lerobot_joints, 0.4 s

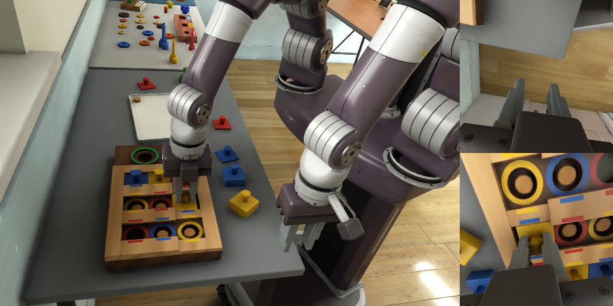R joints -20 31 30 85 0 33 -52, 453 -47 64, 0 0 -100, 95 -32 0, 20. L joints 0 5 34 116 1 26 -109, 347 189 122, 0 0 -100, -95 32 0, 33. Torso joints 641. Base. Camera 701 445 603, -46 -65 -60, -86 50 12
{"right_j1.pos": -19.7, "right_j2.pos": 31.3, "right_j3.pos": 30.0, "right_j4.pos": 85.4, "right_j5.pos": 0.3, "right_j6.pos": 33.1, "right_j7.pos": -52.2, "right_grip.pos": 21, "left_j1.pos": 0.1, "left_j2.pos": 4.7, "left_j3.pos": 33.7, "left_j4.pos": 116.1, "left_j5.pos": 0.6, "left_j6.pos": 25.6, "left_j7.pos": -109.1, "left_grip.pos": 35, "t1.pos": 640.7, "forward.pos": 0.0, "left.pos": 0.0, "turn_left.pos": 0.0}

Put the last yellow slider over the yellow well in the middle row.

{"right_j1.pos": -16.1, "right_j2.pos": 37.7, "right_j3.pos": 25.6, "right_j4.pos": 77.0, "right_j5.pos": 0.3, "right_j6.pos": 39.6, "right_j7.pos": -55.8, "right_grip.pos": 10, "left_j1.pos": 0.1, "left_j2.pos": 3.9, "left_j3.pos": 33.5, "left_j4.pos": 116.0, "left_j5.pos": 0.6, "left_j6.pos": 26.7, "left_j7.pos": -109.1, "left_grip.pos": 35, "t1.pos": 635.4, "forward.pos": -0.1, "left.pos": -0.1, "turn_left.pos": 0.0}
